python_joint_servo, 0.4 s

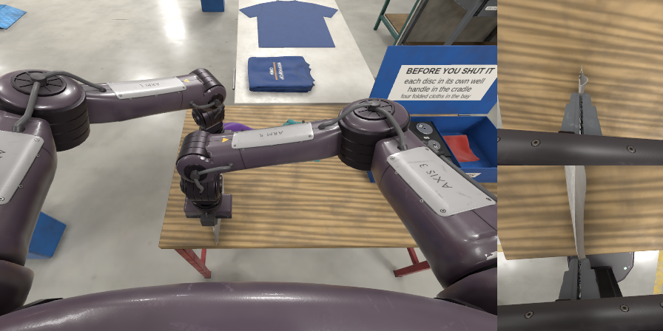R joints 77 -3 -103 87 -75 -12 0, 354 102 133, 0 4 -100, 1 -100 -4, 2. L joints 87 15 -113 65 -67 7 -37, 563 104 132, 0 0 -100, 1 -100 0, 2. Torso joints 911. Base. Head 0 56. Camera 127 3 749, 55 0 -83, 0 -100 0
right.servo_j([1.349, -0.055, -1.793, 1.520, -1.311, -0.215, -0.009])
right.gripper.move(0.002)
left.servo_j([1.511, 0.257, -1.972, 1.131, -1.164, 0.119, -0.652])
left.gripper.move(0.002)
torso.move(0.911)
base.move(0.000, 0.000, 0.000)
head.move(-0.001, 0.979)

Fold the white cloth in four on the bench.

right.servo_j([1.298, 0.155, -1.829, 1.673, -1.135, -0.291, -0.112])
right.gripper.move(0.003)
left.servo_j([1.453, 0.148, -1.982, 1.018, -1.139, 0.118, -0.643])
left.gripper.move(0.003)
